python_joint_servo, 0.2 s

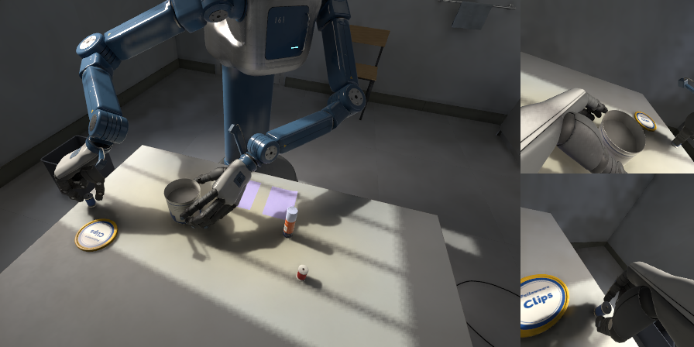R joints -46 55 35 111 27 -96 108, 321 -815 41, -1 0 -100, -32 -95 0, 18, tips 21 39 177, 22 95 178, 9 62 105, -14 57 94, -31 55 85. L joints 48 -8 -86 74 39 -25 78, 505 -522 78, -42 -72 -56, -87 49 1, 136, tips 21 12 176, 30 -145 178, 6 -145 178, -18 -146 173, -39 -143 148. Torso joints 345. Camera 1119 -658 717, -64 40 -66, 48 88 6
right.servo_j([-0.802, 0.966, 0.613, 1.939, 0.469, -1.682, 1.881])
right.gripper.move(0.018)
right.move_thumb(0.021, 0.039, 0.177)
right.move_index(0.022, 0.095, 0.178)
right.move_middle(0.009, 0.062, 0.105)
right.move_ring(-0.014, 0.057, 0.094)
right.move_little(-0.031, 0.055, 0.085)
left.servo_j([0.843, -0.142, -1.498, 1.299, 0.676, -0.433, 1.365])
left.gripper.move(0.136)
left.move_thumb(0.021, 0.012, 0.176)
left.move_index(0.030, -0.145, 0.178)
left.move_middle(0.006, -0.145, 0.178)
left.move_ring(-0.018, -0.146, 0.173)
left.move_little(-0.039, -0.143, 0.148)
torso.move(0.345)

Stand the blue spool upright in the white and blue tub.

right.servo_j([-0.797, 0.961, 0.601, 1.934, 0.462, -1.671, 1.886])
right.gripper.move(0.013)
right.move_thumb(0.021, 0.043, 0.177)
right.move_index(0.022, 0.089, 0.178)
right.move_middle(0.009, 0.062, 0.106)
right.move_little(-0.030, 0.056, 0.085)
left.servo_j([0.803, -0.192, -1.496, 1.236, 0.629, -0.419, 1.364])
left.gripper.move(0.127)
left.move_thumb(0.021, 0.007, 0.176)
left.move_index(0.030, -0.142, 0.178)
left.move_middle(0.006, -0.140, 0.178)
left.move_ring(-0.018, -0.141, 0.173)
left.move_little(-0.039, -0.138, 0.150)
